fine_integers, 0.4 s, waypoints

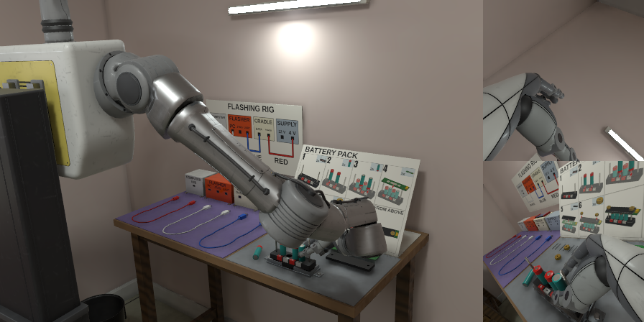R 472 -373 63, -23 81 -54, 96 28 1, 14, tips 15 29 134, 16 73 136, 7 46 77, -11 44 70. L 514 350 608, 81 -56 17, -47 -80 -36, 104, tips 9 10 133, 25 -112 135, 7 -113 135, -11 -113 131. Base. Camera -581 -920 662, 79 56 -27, 56 -82 -6
47209,-37345,6295,-13405,-17957,-7387,1385,1502,2905,13415,1642,7258,13566,672,4561,7671,-1068,4352,7039,51444,35013,60812,16927,-9038,22679,10370,877,988,13310,2492,-11247,13484,652,-11253,13532,-1135,-11318,13131,0,0,0

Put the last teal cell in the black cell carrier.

47100,-34884,17071,-12286,-21554,-4648,1393,1488,2934,13416,1664,7196,13556,673,4681,8030,-1068,4352,7139,51411,34978,60833,16922,-9036,22692,10370,877,986,13311,2492,-11249,13484,652,-11251,13532,-1135,-11318,13131,9,21,0
